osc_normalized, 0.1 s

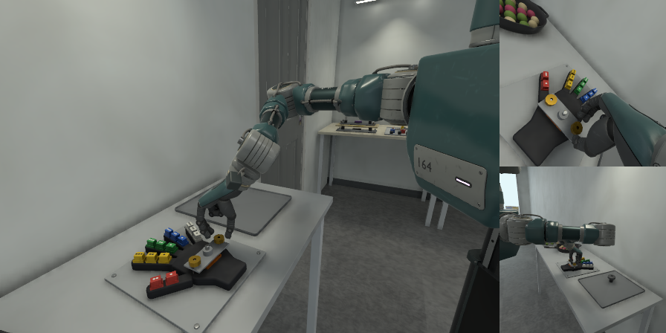R 475 -143 79, -3 1 -100, 96 -27 -3, 32, tips 15 23 124, 24 71 126, 6 70 125, -10 40 65, -22 39 59. Base. Camera 385 355 407, 2 -95 -31, -100 -1 -3

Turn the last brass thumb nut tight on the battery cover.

[0.000, 0.004, 0.005, -0.008, 0.000, 0.304, 0.33, 0.000, 0.000, 0.000, 0.000, 0.000, 0.000, 0.000, 0.000, 0.000, 0.000, 0.000, 0.000, 0.000, 0.000, 0.000, 0.000, 0.000, 0.000]
